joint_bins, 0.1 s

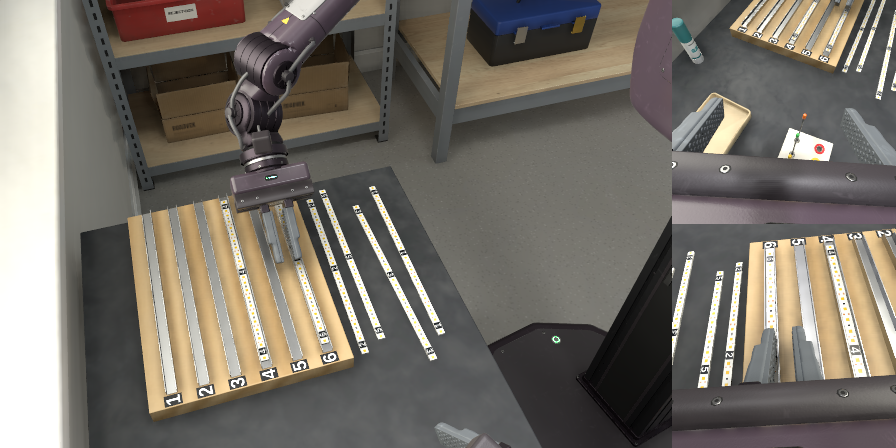R joints 69 60 -97 74 -35 44 -145, 540 -249 50, 14 79 -59, 98 -18 0, 15. L joints 85 54 -98 86 -35 32 -126, 592 132 171, 19 -78 -60, -98 -20 -5, 110. Torso joints 737. Camera 740 303 743, -30 -61 -74, -89 46 -1

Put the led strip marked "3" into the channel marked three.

131 134 130 138 125 125 131 34 128 128 128 128 128 128 128 255 128
